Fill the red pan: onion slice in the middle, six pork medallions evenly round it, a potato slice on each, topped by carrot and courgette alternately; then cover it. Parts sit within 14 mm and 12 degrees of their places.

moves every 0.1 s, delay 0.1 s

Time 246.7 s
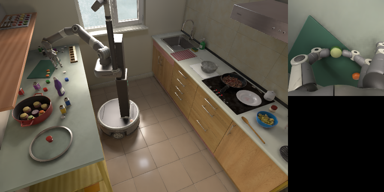C543 R234775686500600500568500426033t500471658i530619662m500527659r470620661e328674694

R500495500i500492506
R500488500i500492505
R500479500i500493505r500495503
R500465500i500495503r500494504
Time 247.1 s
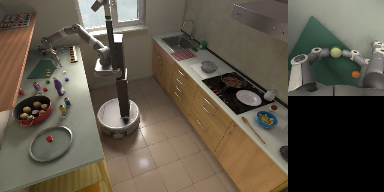C543 R234771686500600500568500426032t500472658i530609669m500527660r470613667e328673693

R501456499499501501500r500494504
R501455499496501504500e517481506
R502461499492500508500
R502472499489500511500
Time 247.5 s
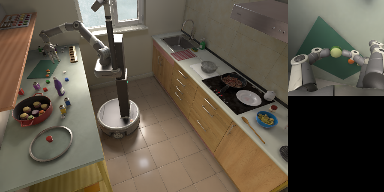C543 R234753686495600496567500426032t500472658i530606671m500527660r470606671e333665693

R502480498488500513500
R502486497487500514500
R503488497487500514500
R503490496487500514500
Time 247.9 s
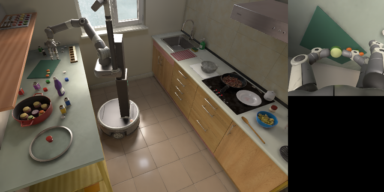C543 R235744684476595479567500426032t500472658i530606671m500527660r470606671e347660703

R502491493486499513500
R502493486485499512500
R502496477484499510500
R501501463486498505500
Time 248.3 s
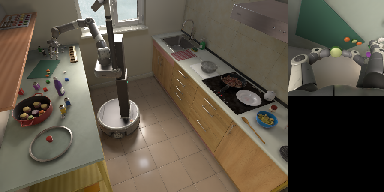C543 R236740679460582460568498426032t500472658i530606671m500527660r470606671e359664715

R500506451489497499500
R499511446492496492500
R499513446495495489500
R498513448499493489500
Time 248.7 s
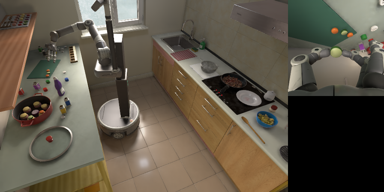C543 R236743658466577446570483431032t500472658i530606671m500527660r470606671e356670717

R497512447501489490500
R496509446501487491500e459513471
R494507446500487492500
R493504447499488492500
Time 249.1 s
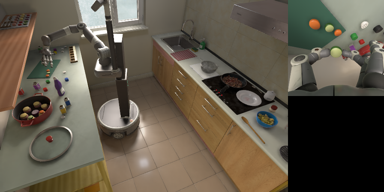C543 R235748634487581443578472443032t500472658i530606671m500527660r470606671e338673706

R492501446499488492500
R490499446499487493500
R490498447498488493500
R491496448497489494500
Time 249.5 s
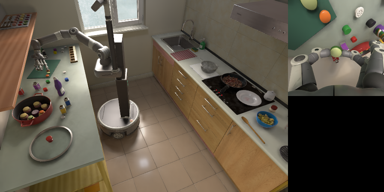C543 R231748607511580440583460462032t500472658i530606671m500527660r470606671e316683680

R493495450497489495500
R499496452498490496500
R504497453498491497500e485522452
R507498459498492498500e490522463
